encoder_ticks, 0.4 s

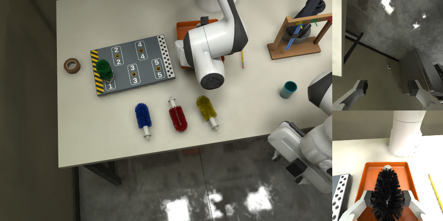R joints -17 32 50 135 -25 91 14, 305 -223 106, -62 -62 -48, -71 70 0, 49. L joints 51 0 -37 158 7 -3 1, 516 263 170, 40 -9 -91, 10 99 -5, 70. Camera 826 150 1013, -23 -29 -93, -68 73 -6
1853,2416,2621,3582,1758,3087,2211,49,2625,2052,1626,3849,2132,2014,2063,70

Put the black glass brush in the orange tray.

1878,2460,2586,3570,1732,3065,2230,44,2625,2052,1626,3849,2133,2014,2063,70
